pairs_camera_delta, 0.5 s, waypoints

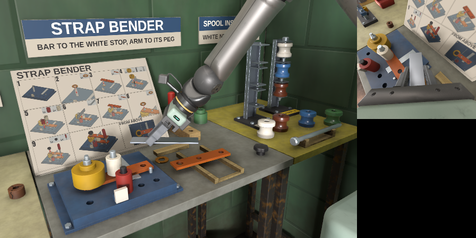R -74 51 796, -68 68 28, 5 -33 94, 37. Camera 404, -2 -94 -33

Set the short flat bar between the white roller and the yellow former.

position x=-81 y=-7 z=-56 rotation rx=+0.7 ry=+31.7 rz=+10.8 grip=-37
